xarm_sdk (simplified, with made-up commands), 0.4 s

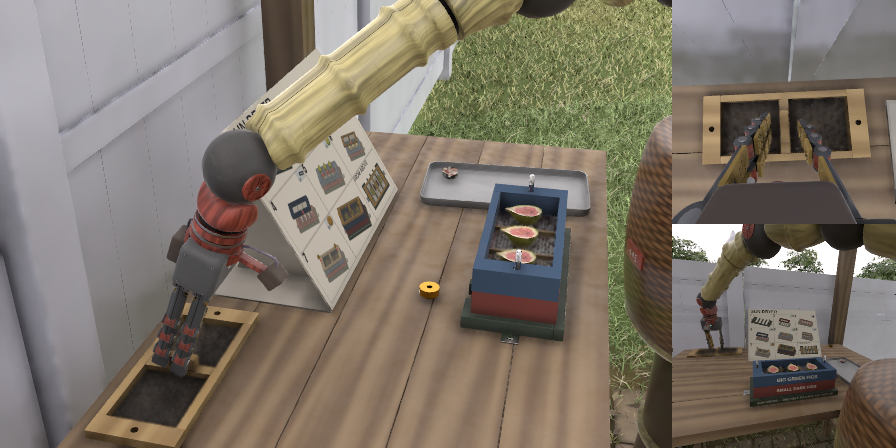R 895 242 48, 34 -13 -93, -33 -94 0, 40. Camera 737 1114 672, -4 -88 -47, -100 6 -2
arm.set_servo_cartesian([894.7, 242.4, 48.5, 179.7, -21.5, -19.2])
arm.set_gripper_position(259)

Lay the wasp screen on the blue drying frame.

arm.set_servo_cartesian([895.9, 241.2, 39.8, 179.8, -21.7, -19.2])
